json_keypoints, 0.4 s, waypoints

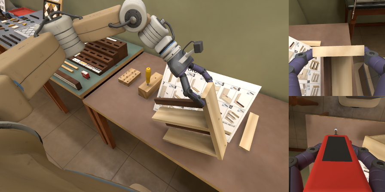R 330 -258 351, 0 0 -100, -1 100 0, 34, tips 0 -27 145, 0 24 146. L 433 31 366, -4 -83 -56, -100 5 0, 72, tips 0 47 145, 0 -42 146. Base. Camera 86 40 674, 57 35 -74, 52 -86 0
{"right": {"points": [330.3, -257.6, 471.4, 330.0, -284.8, 351.4, 329.6, -230.4, 351.4], "thumb": [0.0, -27.1, 144.7], "index": [0.0, 23.9, 145.7]}, "left": {"points": [437.3, 130.3, 433.8, 386.7, 33.4, 366.2, 478.9, 28.9, 366.6], "thumb": [0.0, 47.3, 145.5], "index": [0.0, -41.7, 146.2]}, "base": [0.0, 0.0, 0.000]}

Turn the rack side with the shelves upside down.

{"right": {"points": [330.2, -256.7, 472.6, 329.8, -276.5, 352.6, 329.5, -237.0, 352.6], "thumb": [0.0, 12.1, 125.6], "index": [0.0, -28.0, 107.7]}, "left": {"points": [446.4, 296.8, 430.6, 402.8, 197.4, 366.5, 480.4, 193.7, 366.5], "thumb": [0.0, 1.6, 131.9], "index": [0.0, 19.0, 117.3]}, "base": [-0.1, -0.1, 0.000]}
